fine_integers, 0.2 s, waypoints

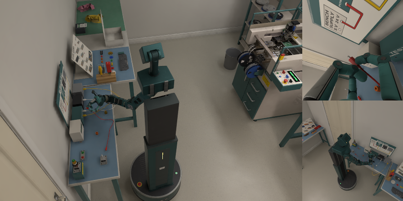R 323 478 1069, -41 91 -5, -3 -7 -100, 20, tips 0 24 108, 14 8 136, -13 8 136. Base. Camera -1047 336 2606, 63 -18 -75, -30 -96 -1
32277,47832,106922,-16059,-2964,3693,1983,0,2364,10840,1360,785,13598,-1325,765,13591,0,0,0

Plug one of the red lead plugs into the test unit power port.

36725,49496,104637,-18334,-1700,2184,2335,0,2354,10847,-1851,-521,9742,1791,-544,9835,-1,0,1
